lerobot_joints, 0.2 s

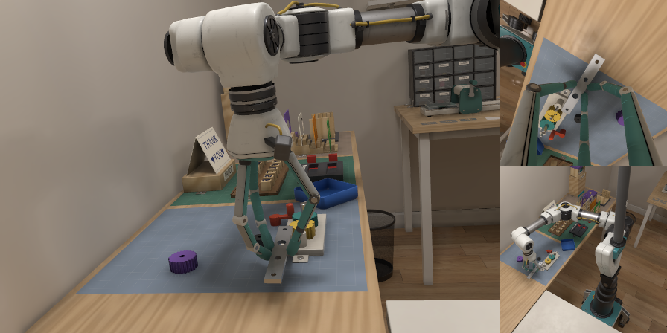R joints 99 -11 -91 68 -89 94 -102, 466 233 44, 0 -9 -100, 100 3 -1, 20, tips 0 -22 199, 10 9 198, -11 9 198. Torso joints 248. Camera 339 812 311, 24 -94 -23, -97 -22 -12
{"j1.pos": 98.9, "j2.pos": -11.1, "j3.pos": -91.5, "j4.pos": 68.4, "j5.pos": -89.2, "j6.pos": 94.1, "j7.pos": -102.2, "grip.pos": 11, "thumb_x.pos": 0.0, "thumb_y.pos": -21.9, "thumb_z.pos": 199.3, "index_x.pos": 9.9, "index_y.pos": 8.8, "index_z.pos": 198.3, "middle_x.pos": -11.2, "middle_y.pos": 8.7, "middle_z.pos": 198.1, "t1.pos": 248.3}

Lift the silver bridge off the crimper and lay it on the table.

{"j1.pos": 96.9, "j2.pos": -11.0, "j3.pos": -93.0, "j4.pos": 68.5, "j5.pos": -90.7, "j6.pos": 92.0, "j7.pos": -102.1, "grip.pos": 3, "thumb_x.pos": 0.0, "thumb_y.pos": -13.9, "thumb_z.pos": 197.3, "index_x.pos": 6.2, "index_y.pos": 3.6, "index_z.pos": 196.7, "middle_x.pos": -8.9, "middle_y.pos": 4.0, "middle_z.pos": 197.0, "t1.pos": 248.3}
